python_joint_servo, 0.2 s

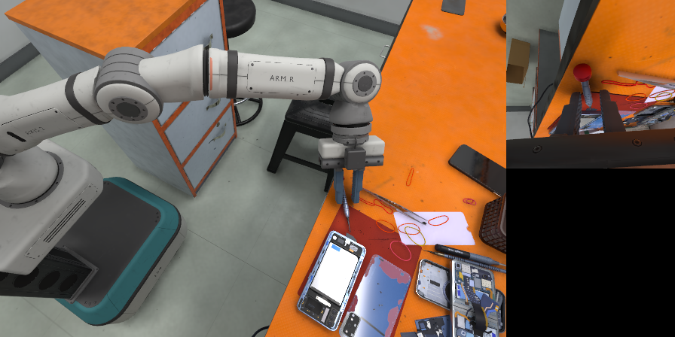R joints 58 66 32 -41 82 -78, 345 -721 19, -53 -37 -76, 48 -87 10, 22. Torso joints 271. Camera 78 -651 516, 41 23 -88, 48 -88 -1
arm.servo_j([1.008, 1.160, 0.556, -0.710, 1.424, -1.364])
arm.gripper.move(0.022)
torso.move(0.271)

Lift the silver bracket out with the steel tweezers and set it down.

arm.servo_j([1.008, 1.138, 0.552, -0.708, 1.442, -1.380])
